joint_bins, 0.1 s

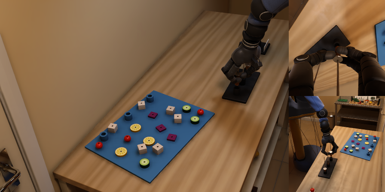R joints 24 134 -86 107 -21 12 68, 126 -1000 88, 10 -24 -97, 97 24 4, 3, tips 0 -15 158, 15 8 160, -15 13 160. Torso joints 673. Base. Camera 546 177 897, -3 -81 -58, -99 9 -8

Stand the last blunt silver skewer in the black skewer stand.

128 127 128 129 128 125 128 0 128 128 128 128 128 128 128 128 128 128 128 128 128
